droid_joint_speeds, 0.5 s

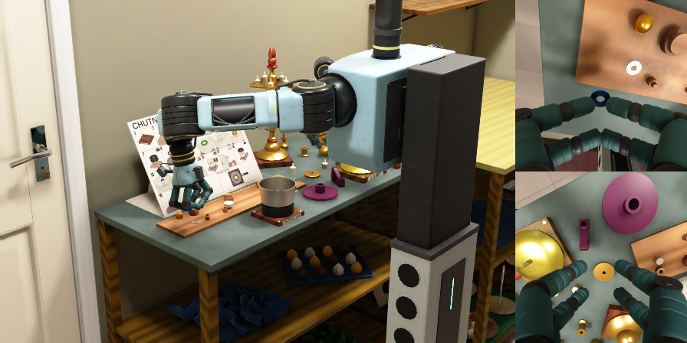R joints 50 59 -55 108 -108 95 154, 451 -279 130, 0 0 -100, 38 92 0, 30, tips 18 -23 131, 19 23 131, -19 23 131, -19 -23 132. L joints 87 46 -111 88 -82 73 -37, 462 233 64, -20 -5 -98, 22 -97 0, 9, tips 19 12 110, 19 -13 110, -19 -7 108, -19 6 108. Torso joints 736. Base. Camera -919 1446 887, 64 -67 -36, -73 -69 -1

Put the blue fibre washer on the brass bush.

[0.00, 0.00, 0.00, 0.00, 0.00, 0.00, 0.00, 0.73, 0.000, 0.000, 0.000, 0.000, 0.000, 0.000, 0.000, 0.000, 0.000, 0.000, 0.000, 0.000, 0.14, -0.47, 0.06, 0.37, -0.10, 0.24, -0.57, 1.00, 0.000, 0.000, 0.000, 0.000, 0.000, 0.000, 0.000, 0.000, 0.000, 0.000, 0.000, 0.000, 0.000, 0.000, 0.000, 0.000]
